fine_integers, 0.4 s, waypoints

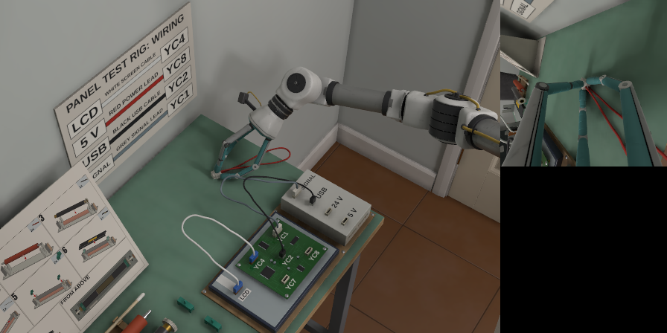R 760 -219 19, 42 64 -64, -35 -54 -77, 11, tips 0 -6 198, 14 5 199, -14 6 199. Base. Camera 172 761 1437, 29 -56 -78, -89 -46 0
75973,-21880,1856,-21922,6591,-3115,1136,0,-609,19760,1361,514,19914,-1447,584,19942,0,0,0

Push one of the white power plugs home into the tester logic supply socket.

75967,-21933,1690,-21924,6592,-3110,0,0,-450,19771,743,395,19780,-922,616,19873,1,2,0
